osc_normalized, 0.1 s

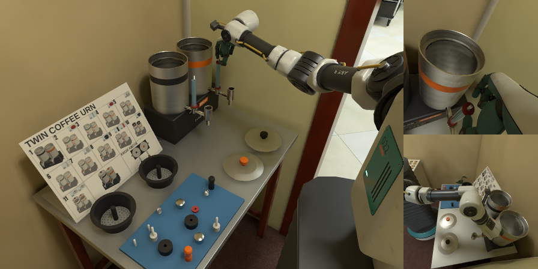R 451 -754 281, 18 10 -98, 46 -89 0, 22, tips 17 21 107, 17 72 108, 6 44 74, -10 41 65, -21 39 59. Base. Camera 249 350 833, 18 -75 -64, -97 -24 1

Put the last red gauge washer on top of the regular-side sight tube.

[0.000, 0.000, 0.050, 0.000, 0.000, 0.000, 0.55, 0.000, 0.000, 0.000, 0.000, 0.000, 0.000, 0.000, 0.000, 0.000, 0.000, 0.000, 0.000, 0.000, 0.000, 0.000, 0.000, 0.000, 0.000]
